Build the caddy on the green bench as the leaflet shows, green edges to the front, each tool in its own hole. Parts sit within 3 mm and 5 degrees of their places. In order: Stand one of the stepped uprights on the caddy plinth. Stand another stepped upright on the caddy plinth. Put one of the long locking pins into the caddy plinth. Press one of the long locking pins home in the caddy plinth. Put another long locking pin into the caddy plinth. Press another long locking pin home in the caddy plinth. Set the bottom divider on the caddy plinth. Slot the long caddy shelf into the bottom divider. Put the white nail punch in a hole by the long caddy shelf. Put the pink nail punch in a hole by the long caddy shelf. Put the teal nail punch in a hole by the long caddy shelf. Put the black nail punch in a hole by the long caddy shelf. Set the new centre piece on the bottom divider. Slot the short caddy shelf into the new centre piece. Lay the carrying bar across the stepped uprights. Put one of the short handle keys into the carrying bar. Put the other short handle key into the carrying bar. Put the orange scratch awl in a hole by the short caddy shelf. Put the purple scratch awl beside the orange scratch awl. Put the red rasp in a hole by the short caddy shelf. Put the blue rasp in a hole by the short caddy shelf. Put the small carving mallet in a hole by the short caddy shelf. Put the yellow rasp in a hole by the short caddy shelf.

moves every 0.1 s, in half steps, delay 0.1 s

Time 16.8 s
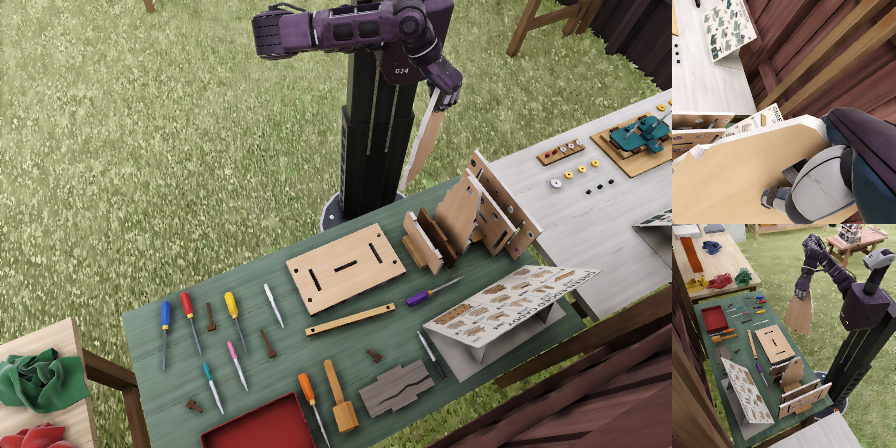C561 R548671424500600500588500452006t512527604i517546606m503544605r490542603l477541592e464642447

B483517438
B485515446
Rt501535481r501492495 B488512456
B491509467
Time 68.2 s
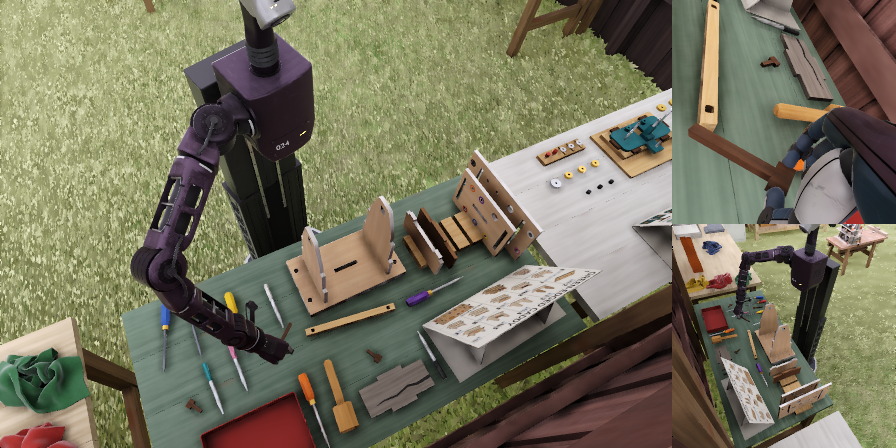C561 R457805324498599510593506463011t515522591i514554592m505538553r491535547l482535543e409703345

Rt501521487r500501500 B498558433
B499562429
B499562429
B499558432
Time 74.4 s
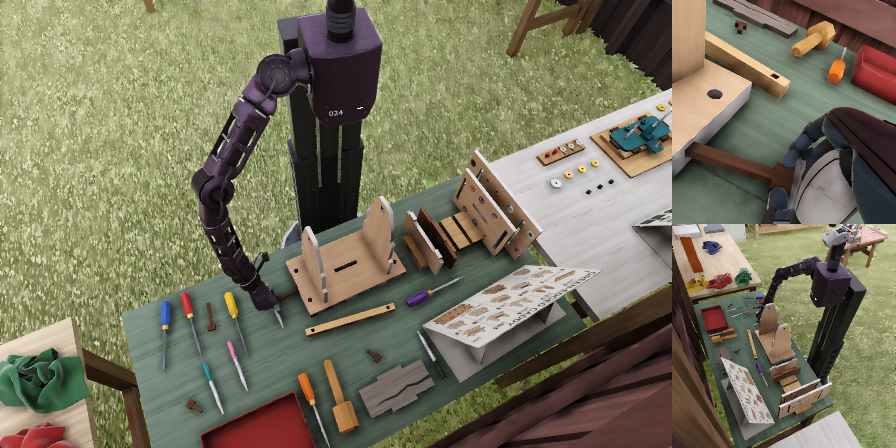C561 R452825362533593517542502409010t513523591i515554593m505538553r491536547l482535543e422724401

R504506511503508495500
R504508509503506495500
R506506510502506496500
R509504509
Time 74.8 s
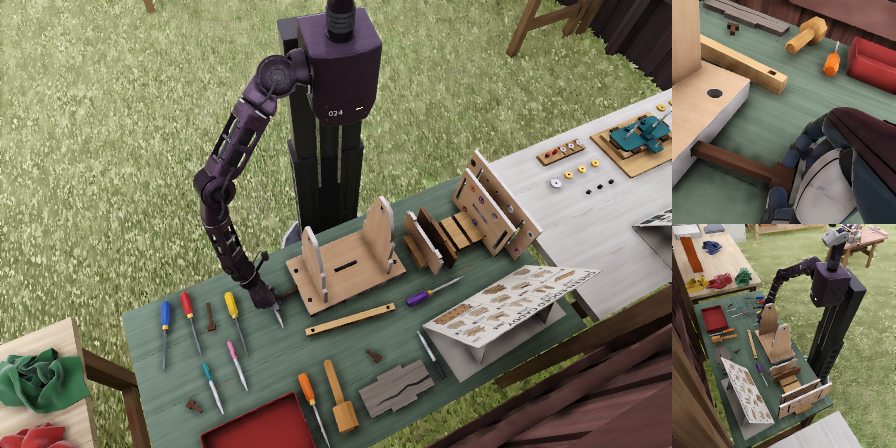C561 R453826363538591516537501407010t514524591i515554593m505538553r491536547l482535543e422726402

R512500508
R513500506
R513500506
R515500505
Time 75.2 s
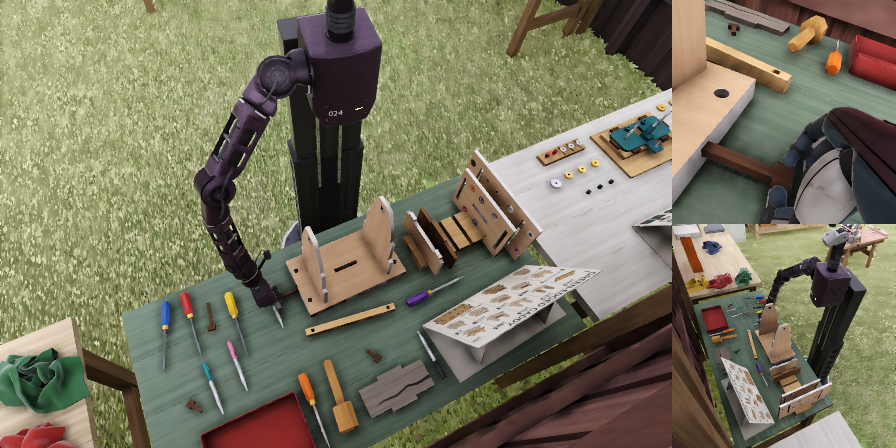C561 R455827365538591516536501407009t514524590i515554592m505538553r491536547l482535543e422726403

R515498505
R514498507
R516500508
R514500507
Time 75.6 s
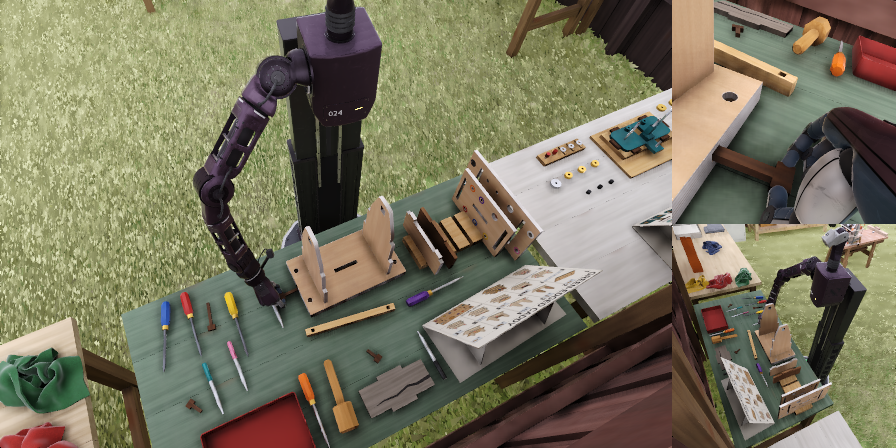C561 R457826366538591516536501407009t514524590i515554592m505538553r491536547l482535543e421726403

R515500505
R517500506
R517500506
R516500508t505520490
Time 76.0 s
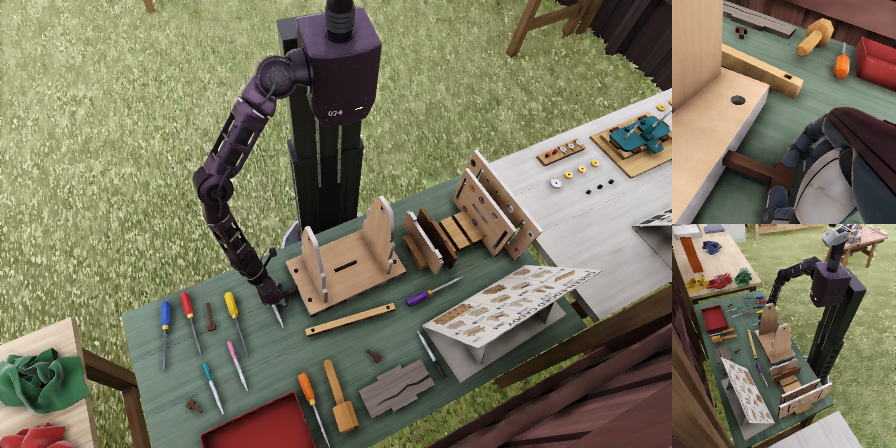C561 R459826367538591516536501407009t514524590i515554592m505538553r491536547l482535543e420726404

R516502508
R517502506
R519502507
R498500499
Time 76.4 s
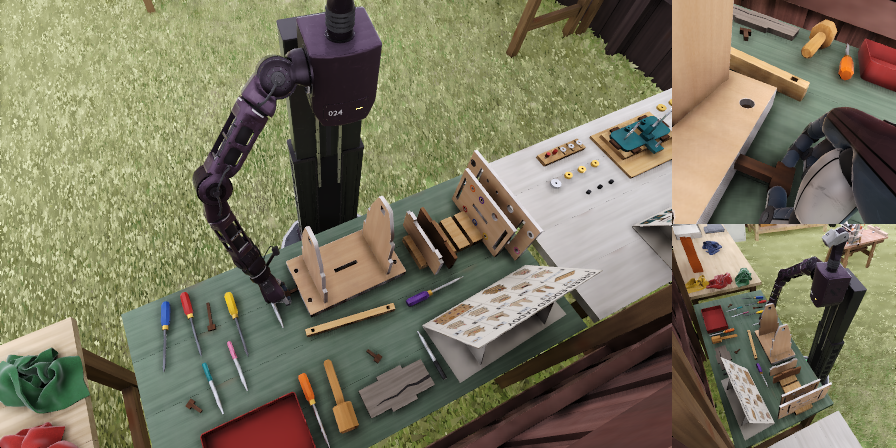C561 R461826368538591516536501407010t514523591i515554592m505538553r491536547l482535543e420727405

R495500497
hold
hold
hold
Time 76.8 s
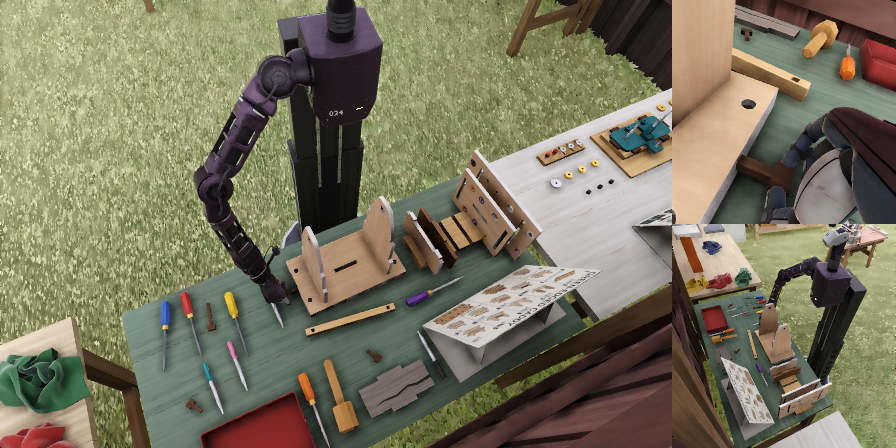C561 R460826368538591516536501407010t515523591i515554592m505538553r491536547l482535543e420727405

hold
R501502498
R499504497502502501500
R503504499
R506504501
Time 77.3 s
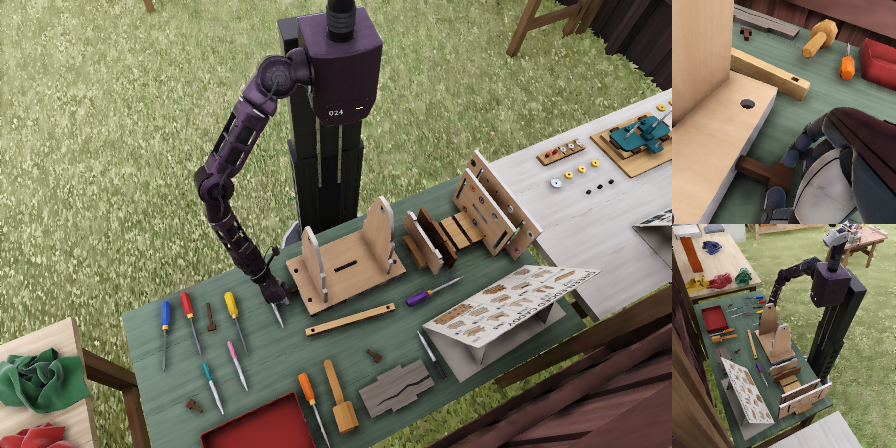C561 R460826368538591516536502407010t515523591i515554592m505538553r491536547l482535543e421727404

R510504503
R515504505
R519504507
R504500500500500500500
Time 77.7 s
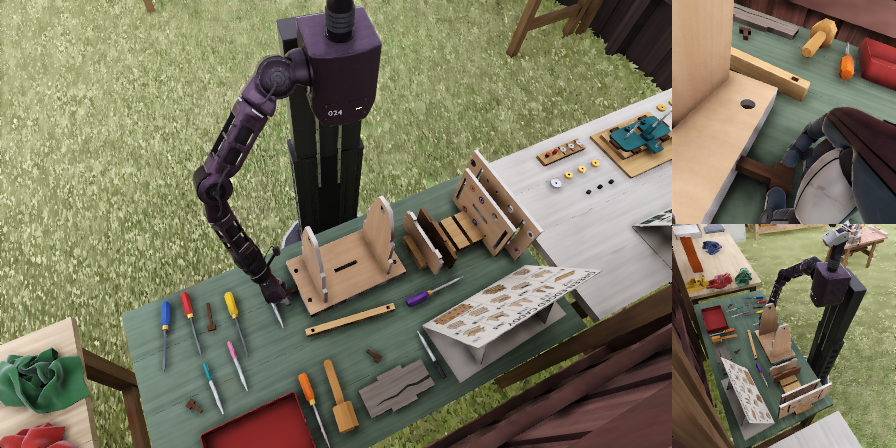C561 R461826368538591516535502407011t514522591i515554592m505538553r491536547l482535543e420727405

R500502500
hold
hold
hold
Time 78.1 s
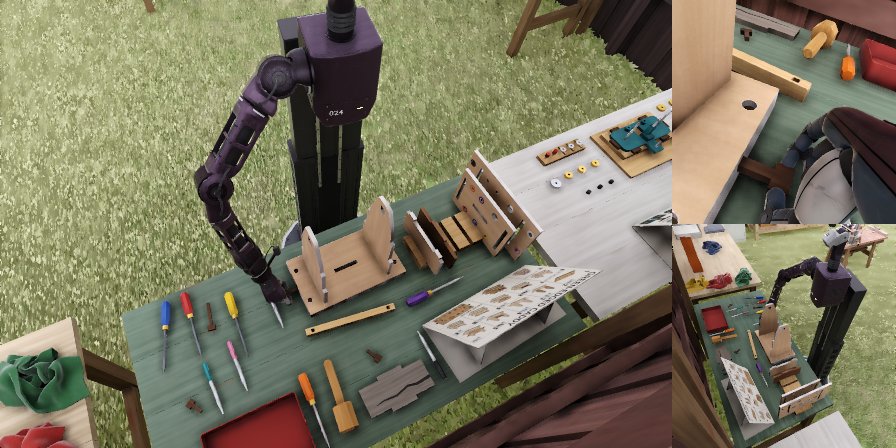C561 R461826368538591516536501407011t514522591i515554592m505538553r491536547l482535543e420727405

hold
hold
R500504500503500499500
R500506500
R502506501
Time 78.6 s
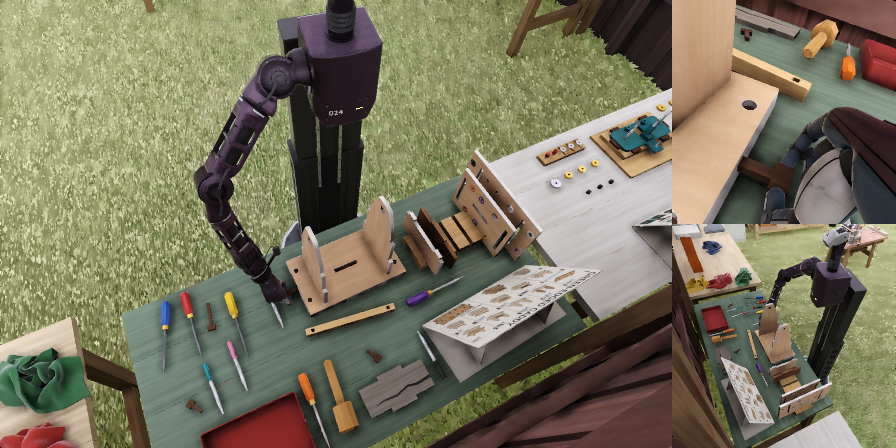C561 R461826368539591517536502407011t515522591i515554592m505538553r491536547l482535543e421727404

R505506503
R511506505
R514506507
R518506509502500501500
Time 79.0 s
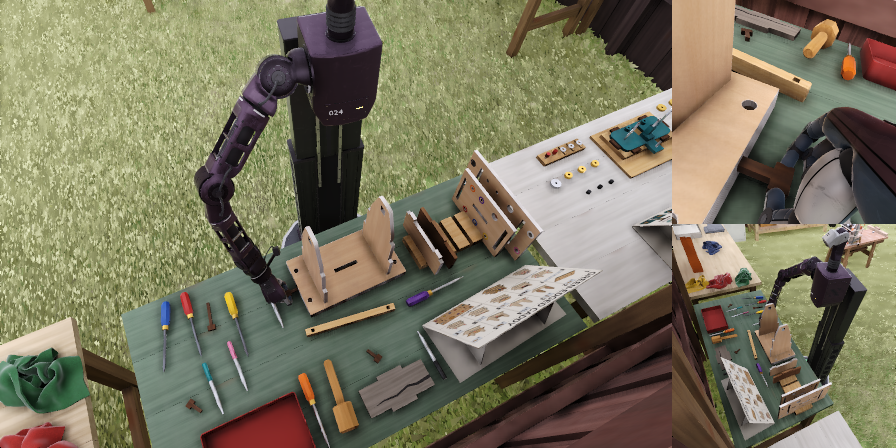C561 R461826368539591517536502407011t514522591i515554592m505538553r491536547l482535543e420727404

R503500499500500500500
Rt505522488i504479487
hold
hold
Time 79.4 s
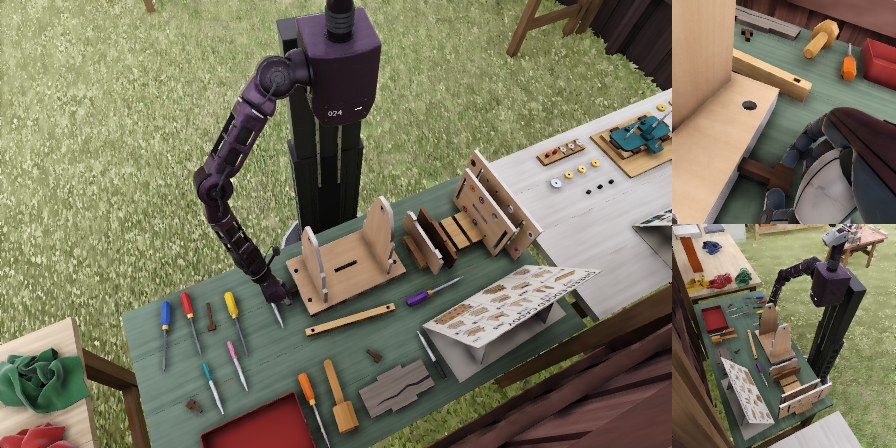C561 R461826368539591517536502407011t515522591i515554592m505538553r491536547l482535543e420727404

hold
hold
Rt503515493i502485492
Rt500504499i500496499
Rt500498500i500501500
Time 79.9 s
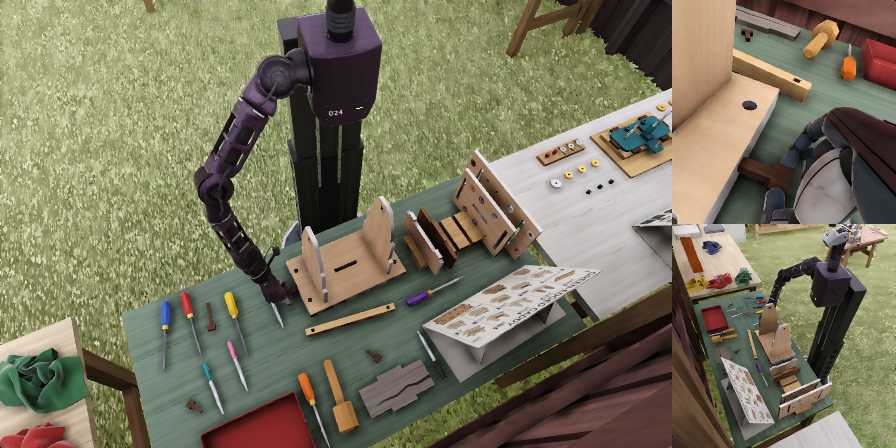C561 R461826368539591516536501407011t514522592i515554592m505538553r491536547l482535543e421727404

Rt500496500i500504500
Rt500493500i500509500m500500501r500500501l500500501
Rt499491500i499510499m500499504r500500503l500499503
Rt499496499i499506499m500499506r500499503l500499502
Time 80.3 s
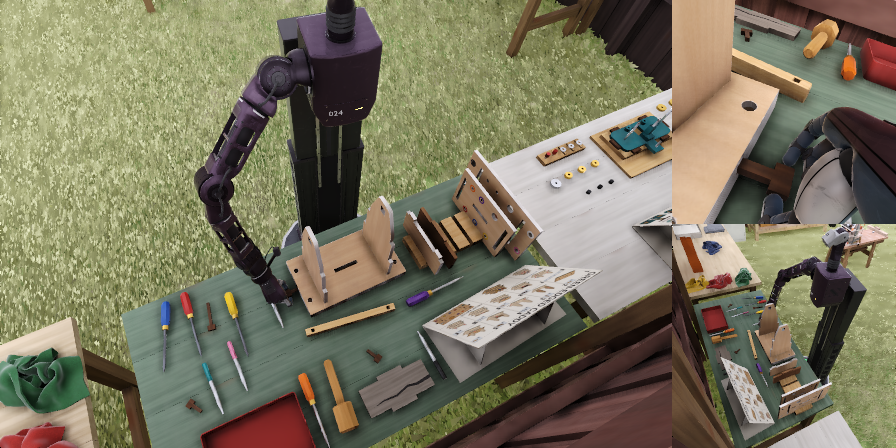C561 R461826367539591517536502407022t514515592i515562592m505537555r491536548l481535544e421727404

Rt500501499i499502499m500499506r500498505l501498504
R499500502m500500505r500499503l500500503
R492502498t500502500i500499500r500500503
R485502495r500500502l500500501
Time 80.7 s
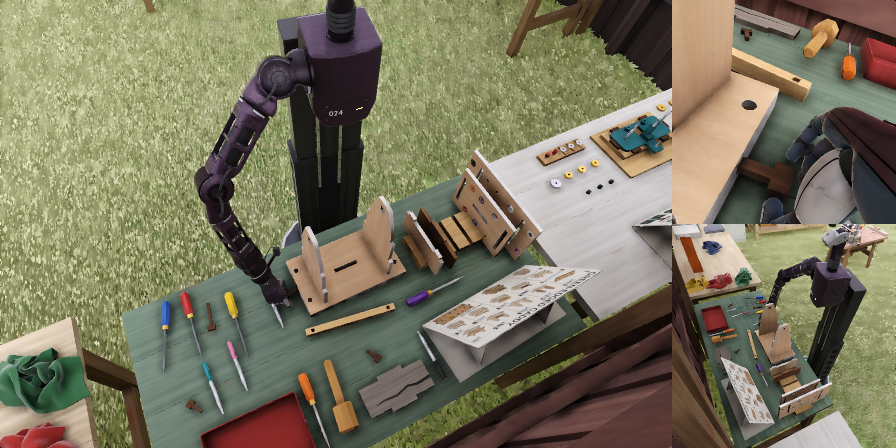C561 R461827367539591517536502407022t514515591i514564591m505537561r491534553l481534548e421727404

R481504493l500500501
R484504492r500500502
R491502496l501500501
Rr500500501
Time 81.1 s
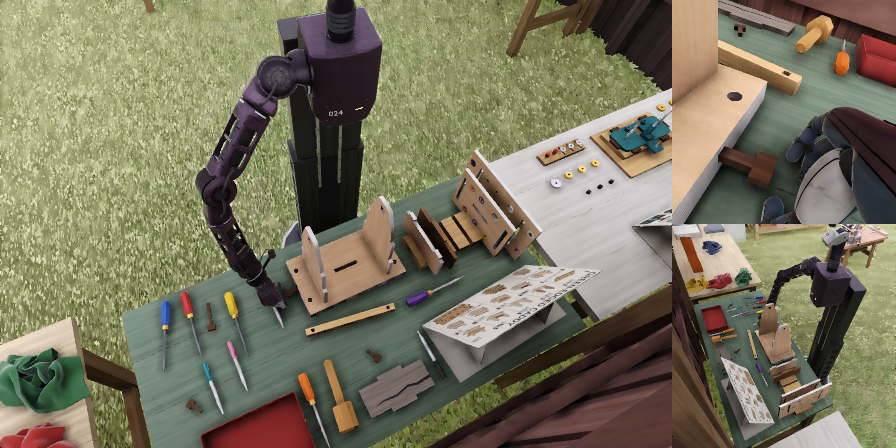C561 R457827366539591517536502407021t513516591i514563591m505537562r491534555l481534549e422727403

hold
Rt501505500i500495500l500499501
Rl500499501
Ri500495500
Rt500502500i500495500
